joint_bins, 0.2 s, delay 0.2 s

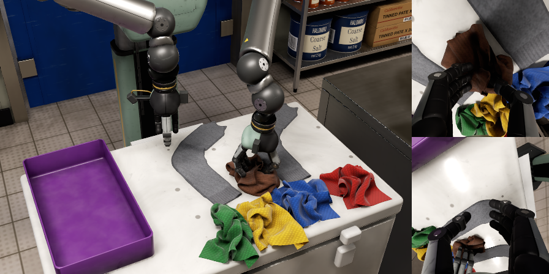R joints 121 29 -124 113 -64 19 11, 488 -150 962, -1 0 -100, -94 35 1, 34, tips 0 -27 145, 23 25 146, 0 25 146, -23 25 146. L joints 102 -5 -132 51 -62 41 15, 647 30 895, -9 -4 -100, 71 69 -9, 31, tips 0 25 144, 23 -22 146, 0 -23 146, -23 -23 146. Torso joints 715. Base. Camera 1524 -527 1780, -72 34 -60, 43 90 0

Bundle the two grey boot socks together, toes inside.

129 130 127 129 128 127 121 69 128 128 128 128 128 128 128 128 128 128 128 128 131 129 129 130 126 129 128 73 128 128 128 128 128 128 128 128 128 128 128 128 128 128 128 128
